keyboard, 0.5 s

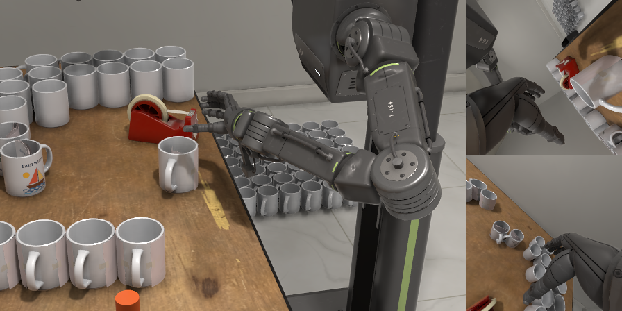R -269 502 1618, 0 100 0, -98 0 -22, 81, tips 13 -10 103, 18 89 104, 3 90 105, -11 90 102, -24 88 86. L -57 680 1389, -92 18 34, -34 0 -94, 80, tips 13 7 104, 18 -85 105, 4 -85 105, -11 -86 102, -23 -85 87. Camera 1654, 1 48 88, 100 -2 0

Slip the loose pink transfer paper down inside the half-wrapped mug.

L> r20
